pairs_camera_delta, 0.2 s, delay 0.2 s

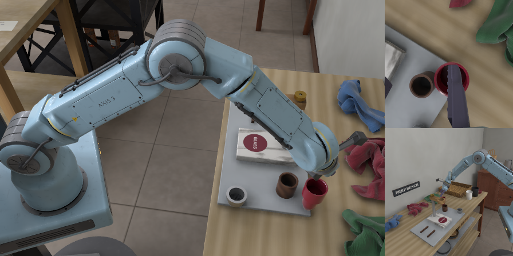R 336 103 868, 49 34 80, 54 60 -59, 72. Base. Camera 890, -1 -68 -73

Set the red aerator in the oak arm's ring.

position x=+4 y=+45 z=+0 rotation rx=+4.1 ry=+5.8 rz=+0.3 | base forward=+0 left=+0 turn_left=+0.0
